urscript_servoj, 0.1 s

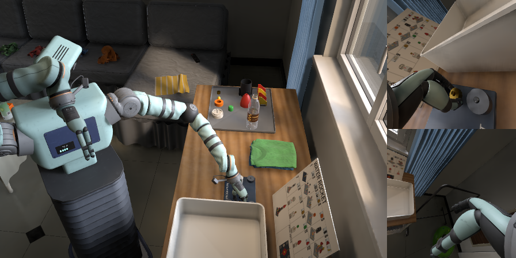R joints 148 49 -90 90 -103 105 -142, 405 -11 643, 0 0 -100, 100 0 0, 81, tips 13 -10 103, 18 89 104, 3 90 105. L joints 9 65 -26 75 64 -34 30, 433 553 26, -1 -1 -100, -97 -23 1, 13, tips 14 -23 104, 12 -60 105, 5 -37 53. Torso joints 293. Base. Camera 1138 -107 1242, -66 40 -63, 53 85 -2
servoj([2.5904, 0.8475, -1.5786, 1.5653, -1.7968, 1.8313, -2.4801]) # right
rq_move(0) # right
set_thumb([0.013, -0.010, 0.103]) # right
set_index([0.018, 0.089, 0.104]) # right
set_middle([0.003, 0.090, 0.105]) # right
servoj([0.1485, 1.1422, -0.4456, 1.3031, 1.1249, -0.5921, 0.5297]) # left
rq_move(213) # left
set_thumb([0.014, -0.023, 0.104]) # left
set_index([0.012, -0.060, 0.105]) # left
set_middle([0.005, -0.037, 0.053]) # left
set_torso([0.293])
set_base([0.000, 0.000, 0.0000])

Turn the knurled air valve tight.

servoj([2.5902, 0.8460, -1.5787, 1.5639, -1.7969, 1.8313, -2.4803]) # right
servoj([0.1225, 1.0878, -0.3672, 1.3480, 0.9172, -0.7218, 0.8409]) # left
rq_move(203) # left
set_thumb([0.015, -0.021, 0.104]) # left
set_index([0.012, -0.061, 0.105]) # left
set_middle([0.005, -0.037, 0.054]) # left
